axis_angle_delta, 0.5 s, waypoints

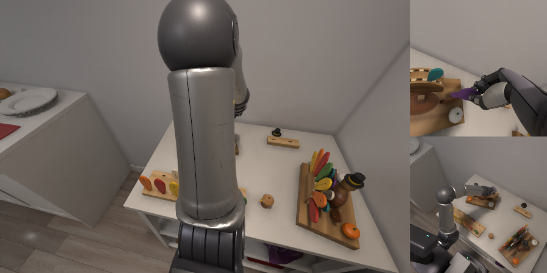R 73 -610 1046, 20 -9 -98, -38 -92 1, 1, tips 13 32 104, 19 47 105, 4 45 105, -9 36 47. Base. Head -78 45. Camera 66 -82 1455, 15 -69 -71, -98 -21 0

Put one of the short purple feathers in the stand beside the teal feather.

position: 1.1 -3.9 -0.9; rotation: -0.07 -0.17 0.98 22.9; gripper: 0.0; thumb: -0.1 1.3 -0.5; index: -0.1 -0.7 -0.3; middle: 0.0 -0.8 -0.4; ring: 0.0 0.0 0.0
base: 0.0 0.0 0.0
